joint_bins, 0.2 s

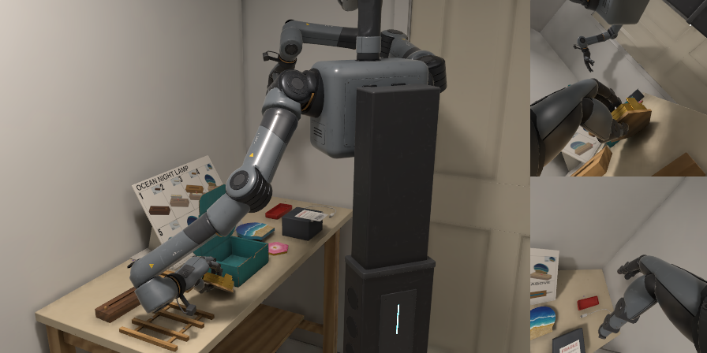R joints 100 34 -69 89 -112 88 -105, 531 100 492, 0 0 -100, 100 0 0, 96, tips 17 -13 122, 29 106 123, 6 107 125, -13 40 67. L joints -35 31 35 51 125 -113 -136, 70 447 64, 54 -53 -66, -39 54 -75, 23, tips 17 -28 123, 25 -68 124, 6 -67 124, -14 -43 56. Torso joints 849. Base. Camera -1236 676 762, 92 -27 -29, -29 -96 -2

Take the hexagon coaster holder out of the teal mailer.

128 128 128 128 128 128 128 255 128 128 128 128 128 128 128 128 128 128 128 128 125 128 129 133 130 128 131 22 128 128 128 128 128 128 128 128 128 128 128 128 128 128 128 128
